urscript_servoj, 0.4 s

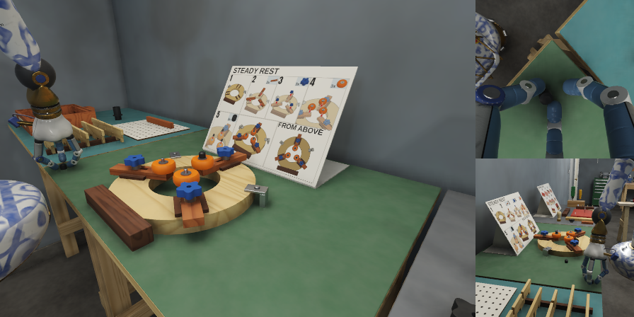R joints -43 21 0 135 43 14 -16, 310 286 18, 6 28 -96, 95 28 14, 24, tips 0 -21 146, 17 10 145, -17 9 145. Torso joints 536. Base. Camera 191 -551 279, 65 67 -35, 71 -70 -1
servoj([-0.7430, 0.3584, -0.0026, 2.3591, 0.7536, 0.2500, -0.2770])
rq_move(212)
set_thumb([0.000, -0.021, 0.146])
set_index([0.017, 0.010, 0.145])
set_middle([-0.017, 0.009, 0.145])
set_torso([0.536])
set_base([0.000, 0.000, 0.0000])

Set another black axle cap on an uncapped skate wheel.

servoj([-0.7344, 0.3560, 0.0033, 2.3643, 0.7592, 0.2476, -0.2860])
rq_move(217)
set_thumb([0.000, -0.019, 0.146])
set_index([0.015, 0.008, 0.145])
set_middle([-0.014, 0.009, 0.145])
